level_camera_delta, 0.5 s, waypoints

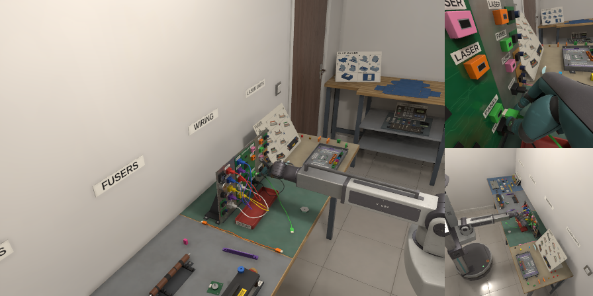R 140 991 1527, -60 71 38, 53 0 85, 0, tips 18 35 123, 16 61 122, 7 32 70, -8 29 64, -17 31 57. Base. Camera 1964, -3 47 88, 100 6 0

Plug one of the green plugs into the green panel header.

R495504504507493504501t500509497i501492498m500500500r500500499l501500500 B500500500
